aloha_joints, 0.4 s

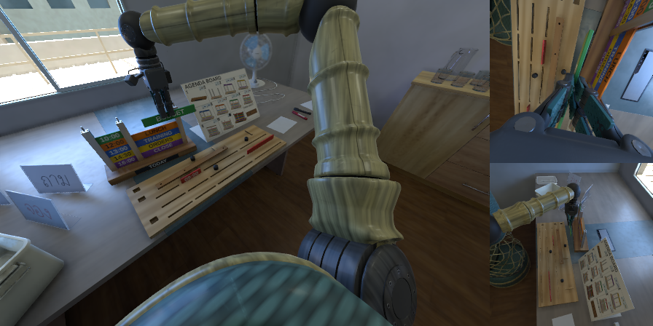R joints 134 34 56 95 -55 -83 -45, 748 -152 263, -1 0 -100, 100 4 -1, 5. Torso joints 442. Camera 117 -49 545, 58 -43 -69, -59 -81 0
[2.338, 0.592, 0.979, 1.659, -0.953, -1.445, -0.780, 0.05, 0.442]

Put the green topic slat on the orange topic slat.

[2.268, 0.461, 1.011, 1.416, -0.937, -1.497, -0.845, 0.00, 0.443]
